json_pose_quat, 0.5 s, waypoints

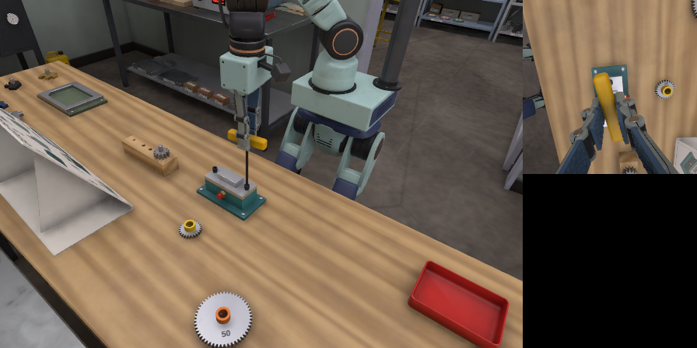R 501 49 202, 1 1 -100, 98 18 1, 17. Base. Camera 964 439 596, -62 -47 -63, -62 78 3
{"arm": {"position": [0.501, 0.049, 0.202], "rotation": [0.001, 0.640, 0.768, 0.004], "gripper": 0.017}, "base": [0.000, 0.000, 0.000]}

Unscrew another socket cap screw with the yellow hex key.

{"arm": {"position": [0.501, 0.048, 0.201], "rotation": [0.000, 0.104, 0.995, 0.002], "gripper": 0.000}}
